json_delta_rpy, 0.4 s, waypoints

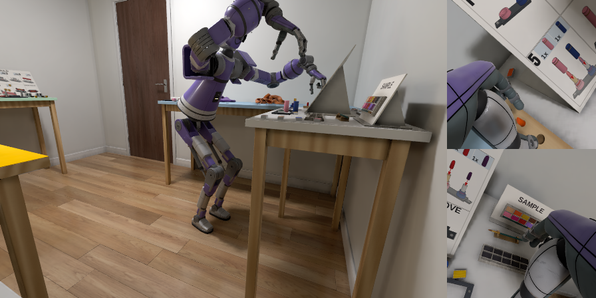R 562 -203 1076, 0 0 -100, 100 0 0, 96, tips 15 -12 123, 21 106 124, 4 106 125, -13 107 122. L 528 378 950, 0 -2 -100, -97 23 0, 25, tips 15 -19 124, 15 -75 125, 7 -43 75, -10 -40 66. Base. Camera 910 -1029 929, -60 76 -26, 78 62 2

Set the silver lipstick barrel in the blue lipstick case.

{"right": {"position": {"x": -0.1, "y": -0.3, "z": -0.1}}, "left": {"position": {"x": 148.7, "y": 46.2, "z": -20.8}, "rotation": {"roll": 1.0, "pitch": 0.0, "yaw": 5.7}, "grip": 0.27, "thumb": {"thumb_x": 0.1, "thumb_y": 0.0, "thumb_z": -0.1}, "index": {"index_x": 0.1, "index_y": -0.5, "index_z": -0.2}, "middle": {"middle_x": 0.0, "middle_y": 0.0, "middle_z": 0.1}, "ring": {"ring_x": 0.0, "ring_y": 0.0, "ring_z": 0.1}}, "base": {"forward": -0.2, "left": -0.3, "turn_left": 0.0}}
